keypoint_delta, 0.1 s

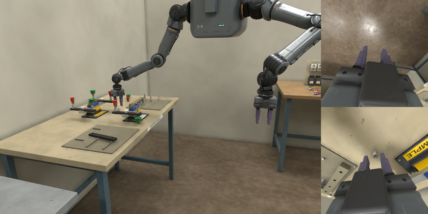R -341 497 1807, 1 100 0, -83 1 -55, 35. L 491 407 1107, 0 100 0, -96 0 29, 41. Base. Camera 544, -1 28 96, 100 3 0

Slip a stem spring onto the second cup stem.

R499510500 L500500500 B500500500
